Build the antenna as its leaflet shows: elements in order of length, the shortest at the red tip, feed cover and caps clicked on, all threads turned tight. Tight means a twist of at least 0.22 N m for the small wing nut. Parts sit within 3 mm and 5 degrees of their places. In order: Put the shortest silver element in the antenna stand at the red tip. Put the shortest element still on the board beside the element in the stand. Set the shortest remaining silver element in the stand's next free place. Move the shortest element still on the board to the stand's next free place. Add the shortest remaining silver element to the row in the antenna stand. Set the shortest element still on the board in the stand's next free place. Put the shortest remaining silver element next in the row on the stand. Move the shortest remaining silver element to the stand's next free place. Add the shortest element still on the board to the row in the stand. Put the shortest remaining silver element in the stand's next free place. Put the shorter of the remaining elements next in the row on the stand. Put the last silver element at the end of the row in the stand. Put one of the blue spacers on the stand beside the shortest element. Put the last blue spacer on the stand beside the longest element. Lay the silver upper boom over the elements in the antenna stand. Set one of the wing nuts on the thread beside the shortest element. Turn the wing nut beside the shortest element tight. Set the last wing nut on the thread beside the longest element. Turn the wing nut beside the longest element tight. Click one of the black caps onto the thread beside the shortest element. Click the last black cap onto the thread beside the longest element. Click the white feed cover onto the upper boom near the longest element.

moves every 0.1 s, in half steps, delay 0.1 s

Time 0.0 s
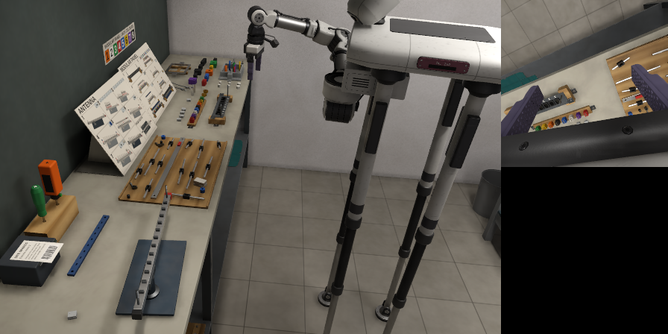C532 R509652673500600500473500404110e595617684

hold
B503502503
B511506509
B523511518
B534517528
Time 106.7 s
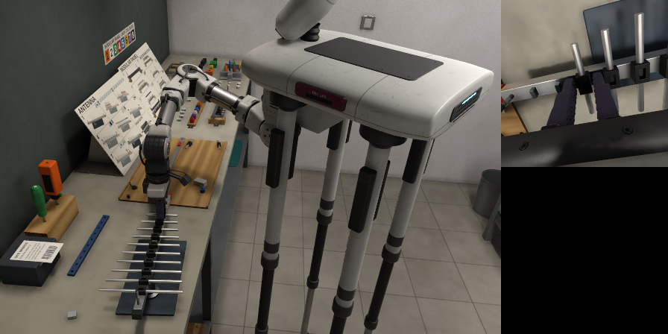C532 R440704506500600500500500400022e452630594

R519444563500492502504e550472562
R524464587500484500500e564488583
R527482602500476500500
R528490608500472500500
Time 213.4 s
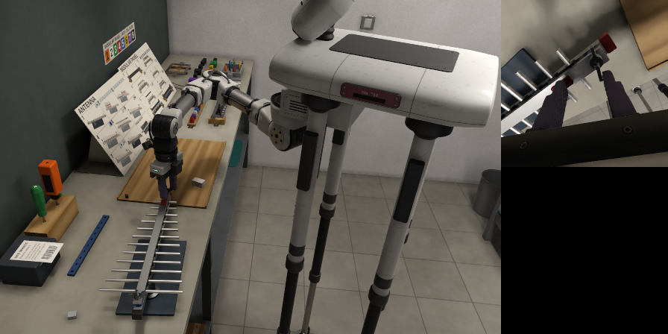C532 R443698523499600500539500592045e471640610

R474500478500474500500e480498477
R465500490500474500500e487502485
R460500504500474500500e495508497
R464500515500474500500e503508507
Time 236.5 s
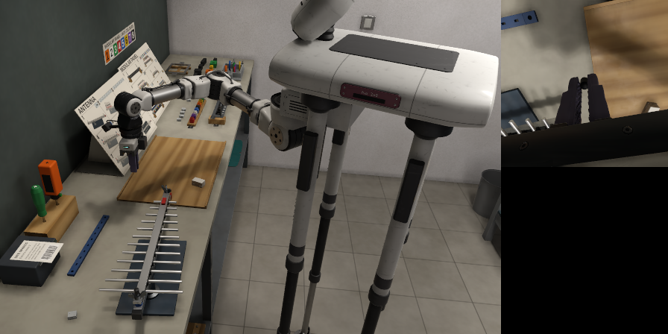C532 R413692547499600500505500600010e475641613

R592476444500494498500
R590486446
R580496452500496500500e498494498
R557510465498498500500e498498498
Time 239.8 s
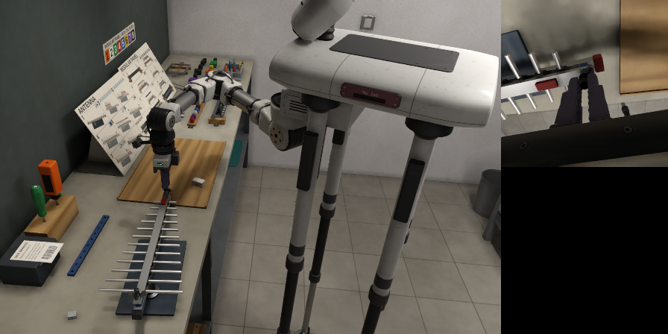C532 R440696531500600500500500600010e475642614

R500530500e500504500
Re498512500
hold
hold
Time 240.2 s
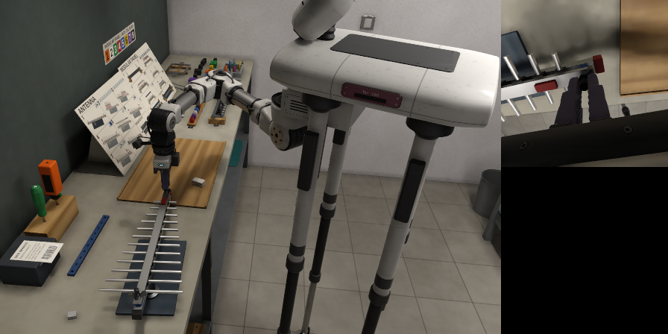C532 R440697531499600500500500600010e475641614

hold
R500518500
R500510500
R500502500
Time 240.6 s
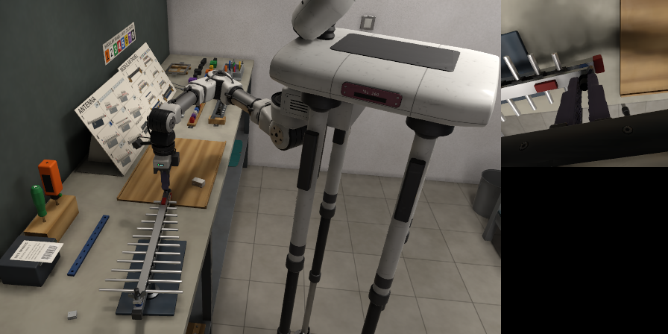C532 R440697531499600500500500600010e475641614

R500496500
hold
hold
R500494500500500500510
R500494500500500500507
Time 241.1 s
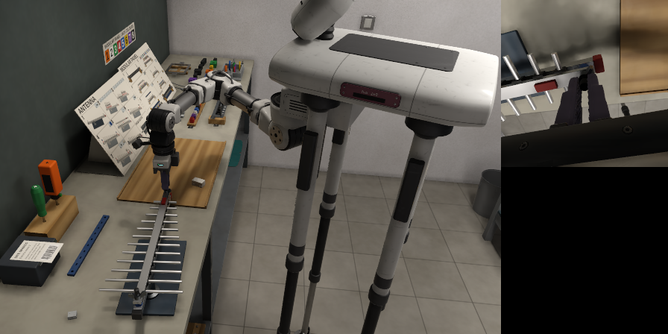C532 R440697531500600500500500600010e475642614

hold
hold
hold
hold
R500500500
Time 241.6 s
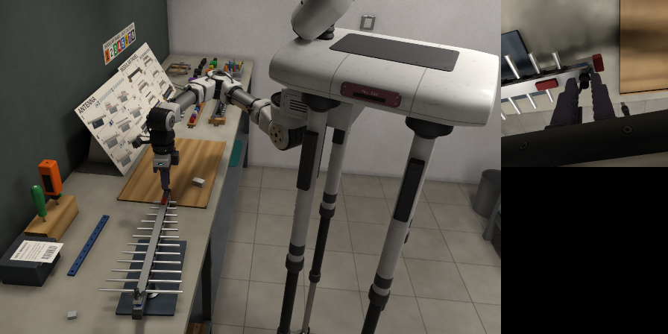C532 R440696531500600500500500600017e475641614

R502486500
R503472507
R512468531500502500500e530480523
R524476558500506500519
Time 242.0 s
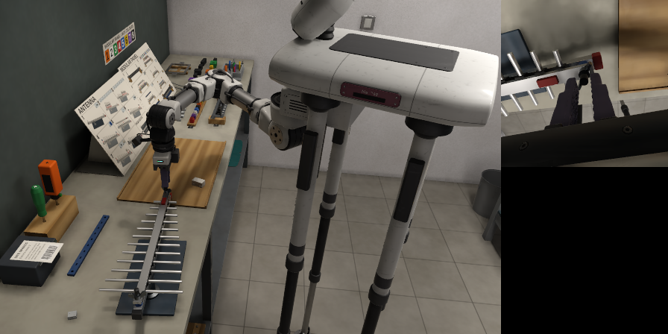C532 R440693531500600500500500600017e475640614

R534496581500514500500
R536518590500522500500e587516562
R535536592500526500500e596520560
R536542590500526500500e596524549
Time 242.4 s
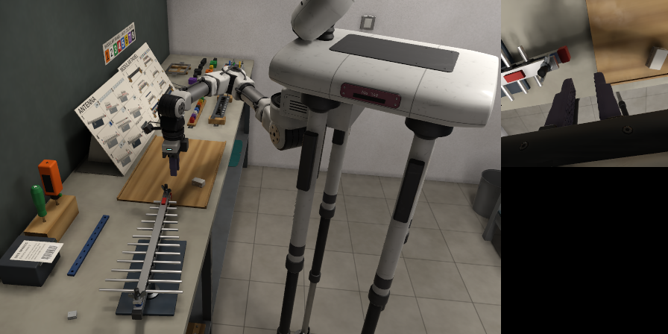C532 R446692546500600500510500600032e490640625

R536546588500526498500e598530546
R534548587500526498500e598530538
R533552585500526500500e600528530
R532554581502524500500
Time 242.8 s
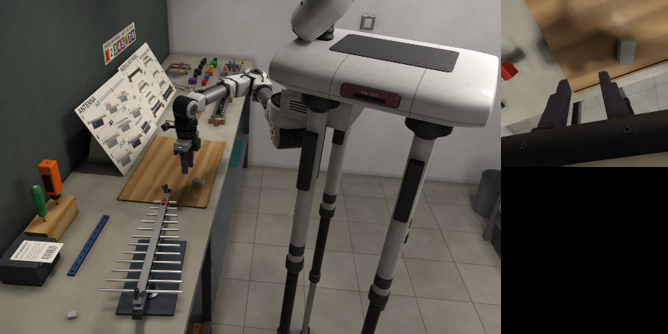C532 R454701564500600500528500596036e511646634

R526560567502520500500
R520562549500514500500
R512554527
R504540511
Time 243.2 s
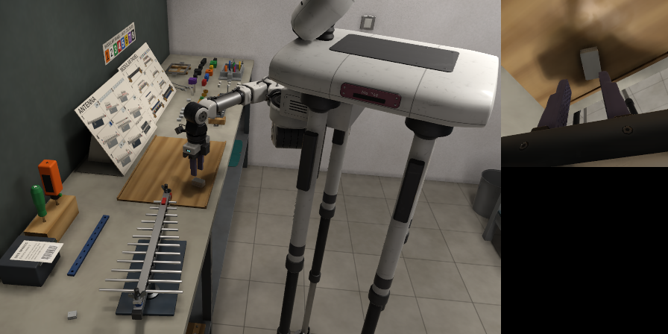C532 R460713578500600500542500591036e528653637

R500522502
hold
hold
hold
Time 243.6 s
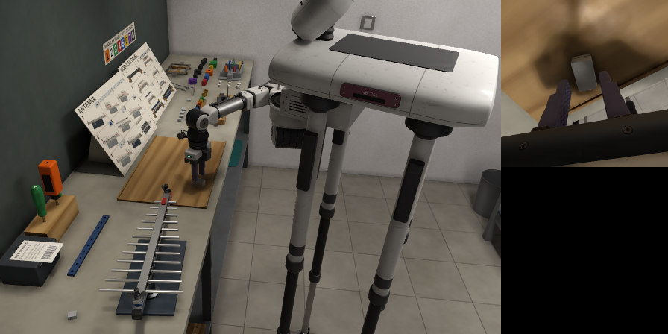C532 R460719580500600500542500591036e530656637

hold
R500514502
R499528504502502500500e498504500
R498534502
R498530500500500500500
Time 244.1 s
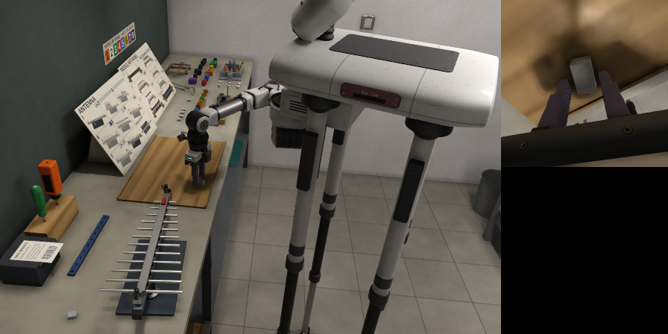C532 R460722580500600500543500590036e529656637

R500520500
hold
hold
R498498500500500500464
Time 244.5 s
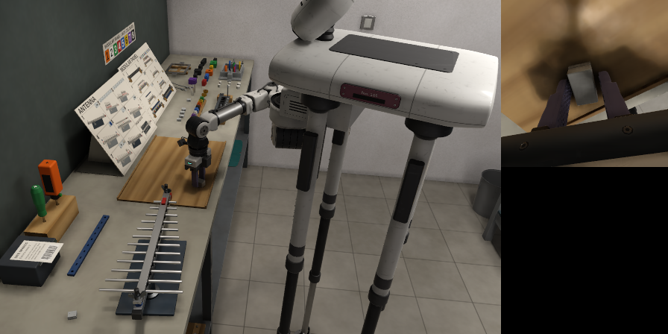C532 R460726580500600500543500590036e529658637

hold
R500500500
hold
hold
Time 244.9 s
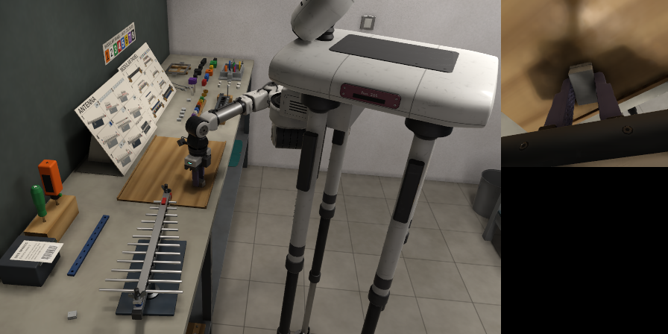C532 R460726580500600500543500590025e529658637

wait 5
R500484498
R499464496
R496440481500506500500
R491428465500514500500
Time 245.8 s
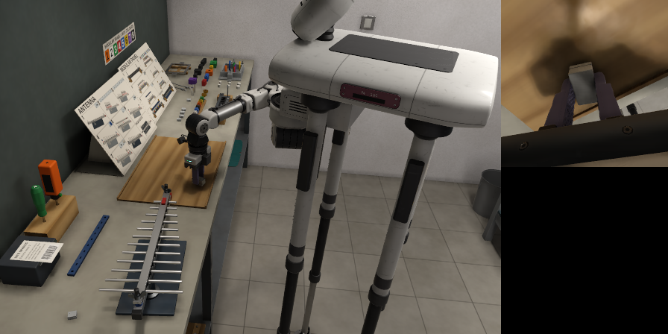C532 R460722580500600500543500590025e529657637

R485434448500524500500
R483448437500532500500e429474489
R482456433500538500500e422474481
R480460430498540500500e421472477
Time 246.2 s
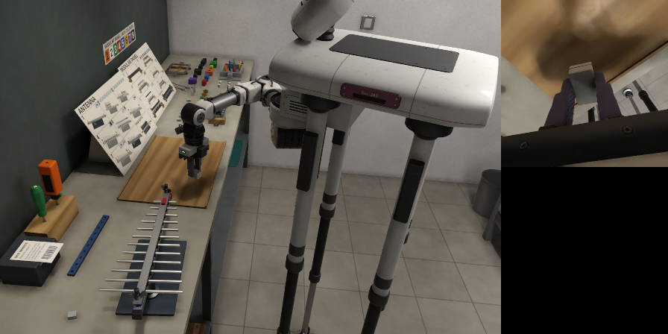C532 R457709570500600501557500582025e518651636

R480462430498540500500
R480460430500538500500
R480462430500538500500
R480464430498540500500
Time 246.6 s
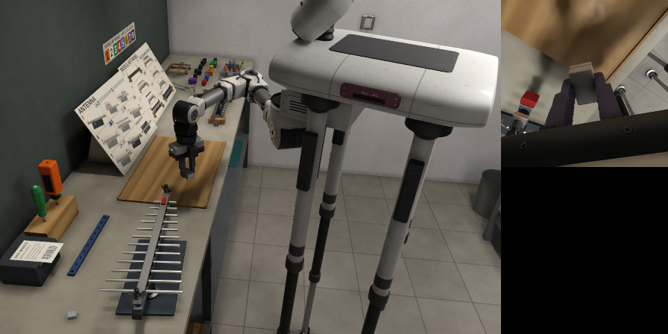C532 R453701556500600501577500563025e502645631

R479466428498540500500e428470456
R479468428500538500500e431462452
R479472426500538500500e433464449
R479476426498540500500e438470446
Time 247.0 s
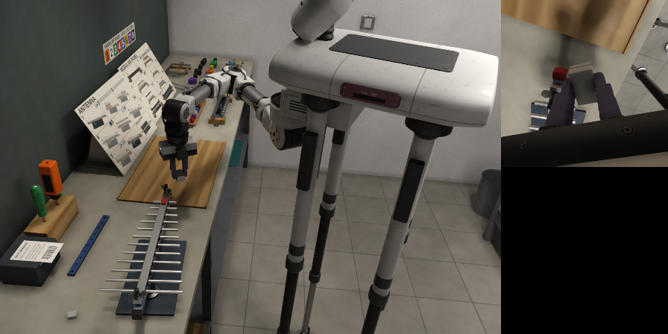C532 R448693541500600501592500539025e486639622

R478482424498540500500
R478488422500538500500
R477496419500532500500
R478502424500524500500e447486433
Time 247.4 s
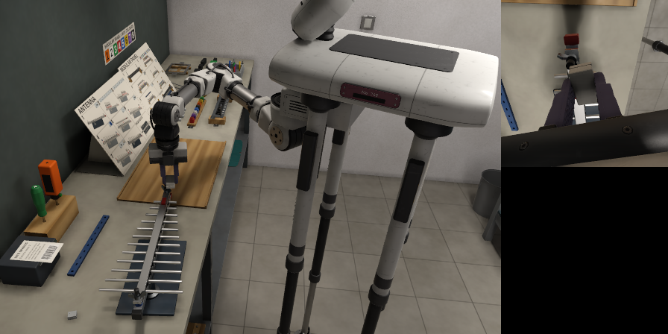C532 R443689525500600501599499512025e473633610

R484512443500514502500
R491520467
R497516487
hold
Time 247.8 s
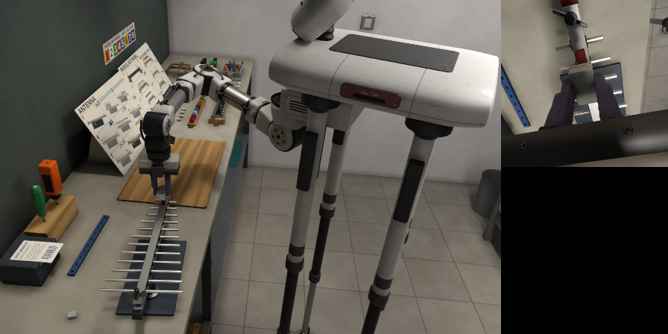C532 R440691513500600501600500500025e464632599

hold
hold
R500506510
R500512518
R499514522498498500500
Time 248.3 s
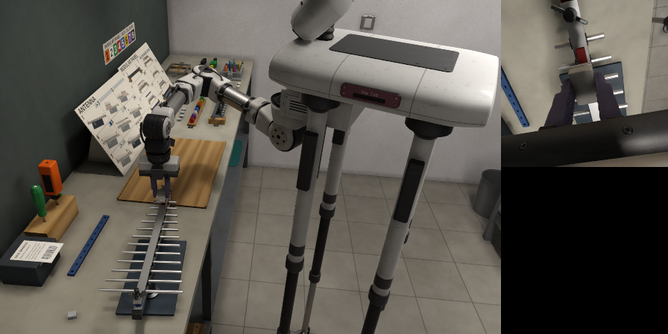C532 R440693513500600501600500501025e464633600

R500514520
R501516515
R501520504
R500520500
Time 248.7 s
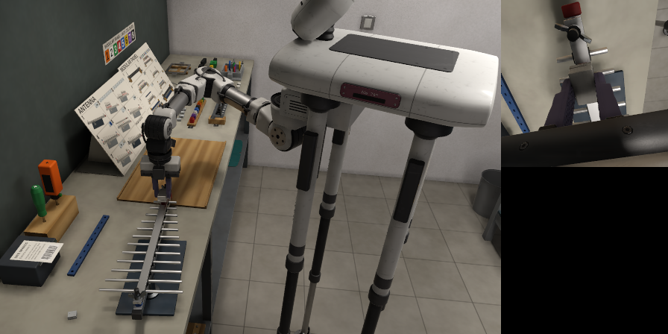C532 R440696517500600500600500501025e466635603

R500518500
hold
hold
hold
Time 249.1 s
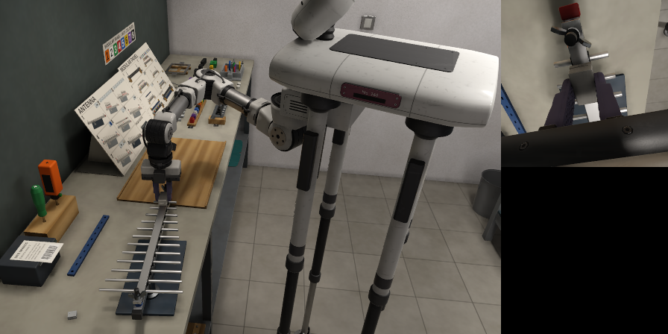C532 R440699517500600500600500501025e466637603

R498500500500500500500
hold
R498508500
R500516500
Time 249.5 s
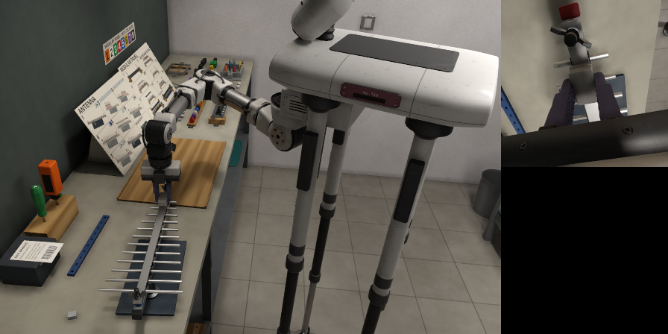C532 R440699517500600500600500501025e466637603

R500524500e498504498
R500530500
R498530500
hold
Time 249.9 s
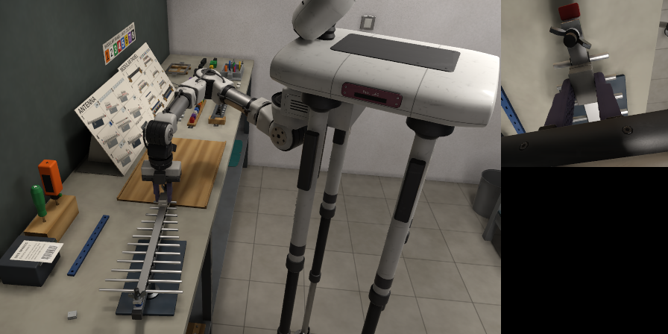C532 R440700517499600500600501501025e466637603

hold
R500520500
R500512500
R500504500
R500496500
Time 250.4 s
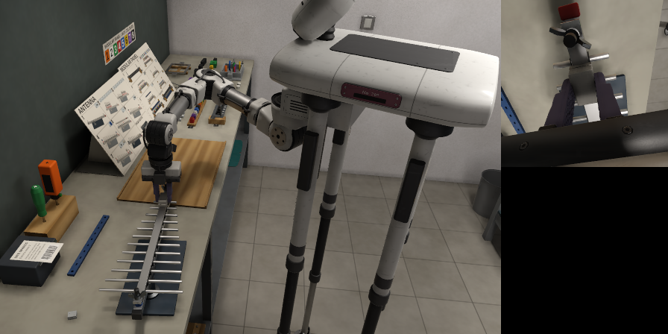C532 R440700517500600500600500501025e466637603

R500494500
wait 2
R500494500500500500510
R500494500500500500507
hold
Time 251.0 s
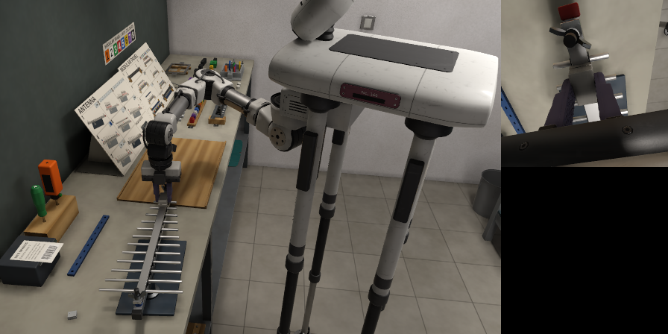C532 R440700517500600500600500501025e466637604

hold
hold
hold
R500492500
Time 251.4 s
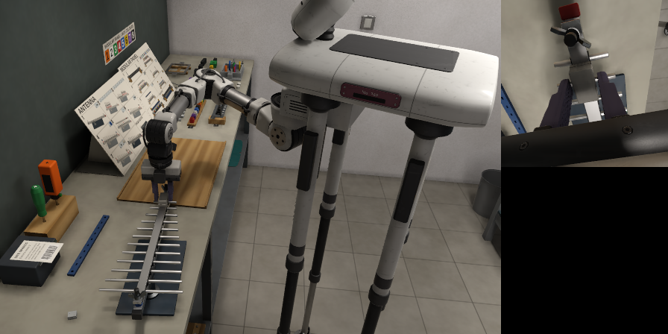C532 R440699517500600500600500501032e466637604

R500476500
R502452500
R508426502e509458496
R520410500e513450497
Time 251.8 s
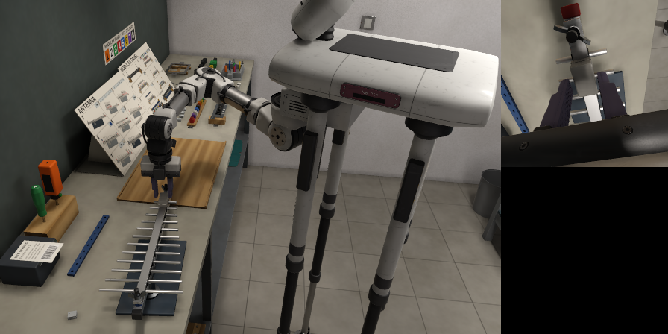C532 R440694517500600500600500501032e467635604

R539408498e516450499
R558424496e518460504
R575446494e518466504
R573470493500500498500e514476503
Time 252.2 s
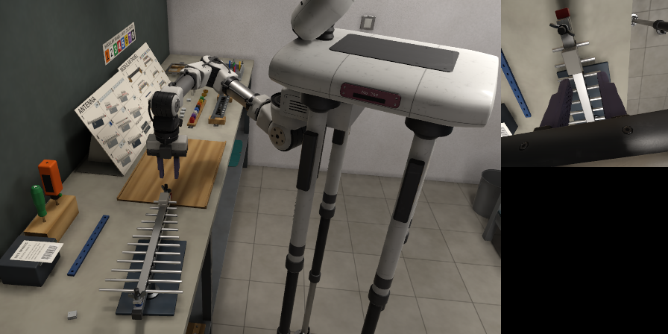C532 R447676517500600500600500501032e470625604

R556486496
R533496497
R516500499
hold
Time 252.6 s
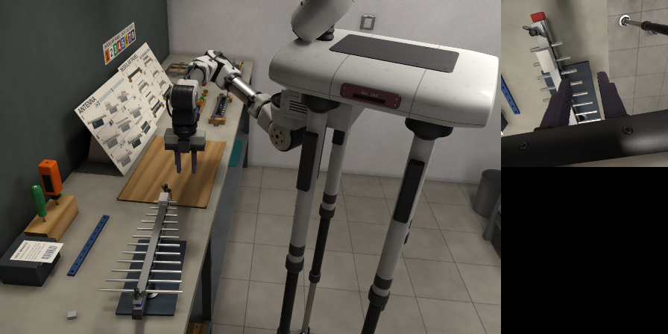C532 R459672515500600500600500501032e472621604

hold
hold
hold
hold
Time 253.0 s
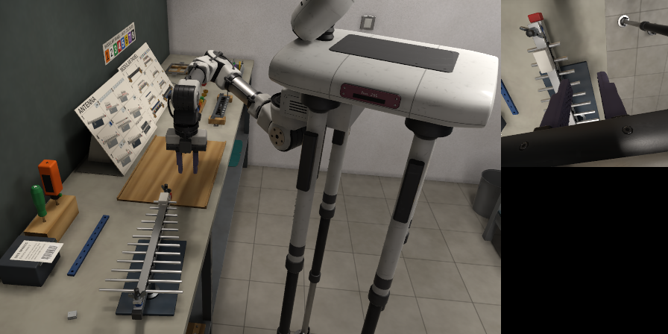C532 R460672515500600500600500501032e472621605

hold
hold
hold
hold
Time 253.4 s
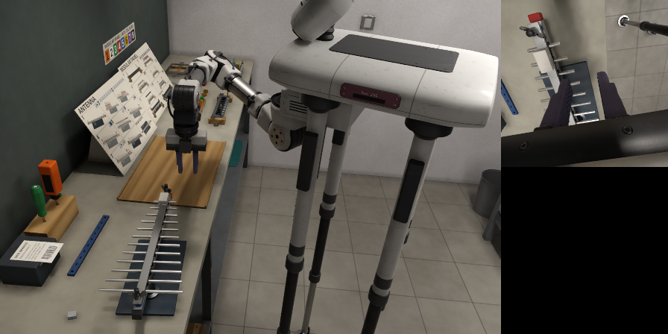C532 R460672515500600500600500501032e472621605

done
